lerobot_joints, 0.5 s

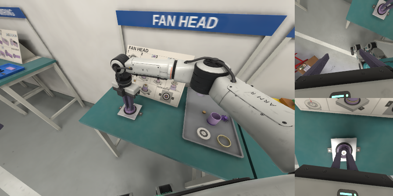R joints 88 1 -93 62 -90 86 -79, 524 24 839, 0 0 -100, -64 -77 0, 19. L joints 9 122 17 117 131 -96 32, 304 356 1085, 0 0 -100, 0 -100 0, 128. Torso joints 301. Base. Head -10 45. Camera 150 -14 1273, 70 -12 -71, -17 -99 0
{"right_j1.pos": 88.5, "right_j2.pos": 1.2, "right_j3.pos": -93.2, "right_j4.pos": 61.8, "right_j5.pos": -89.7, "right_j6.pos": 86.4, "right_j7.pos": -79.5, "right_grip.pos": 15, "left_j1.pos": 8.6, "left_j2.pos": 122.3, "left_j3.pos": 17.4, "left_j4.pos": 116.8, "left_j5.pos": 130.7, "left_j6.pos": -96.4, "left_j7.pos": 31.8, "left_grip.pos": 100, "t1.pos": 301.0, "forward.pos": 0.0, "left.pos": 0.0, "turn_left.pos": 0.0, "pan.pos": -9.9, "tilt.pos": 45.0}

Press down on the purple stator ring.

{"right_j1.pos": 88.3, "right_j2.pos": 1.1, "right_j3.pos": -93.3, "right_j4.pos": 61.7, "right_j5.pos": -89.7, "right_j6.pos": 86.2, "right_j7.pos": -79.5, "right_grip.pos": 25, "left_j1.pos": 8.6, "left_j2.pos": 122.3, "left_j3.pos": 17.4, "left_j4.pos": 116.8, "left_j5.pos": 130.7, "left_j6.pos": -96.3, "left_j7.pos": 31.8, "left_grip.pos": 100, "t1.pos": 301.0, "forward.pos": 0.0, "left.pos": 0.0, "turn_left.pos": 0.0, "pan.pos": -9.9, "tilt.pos": 45.0}
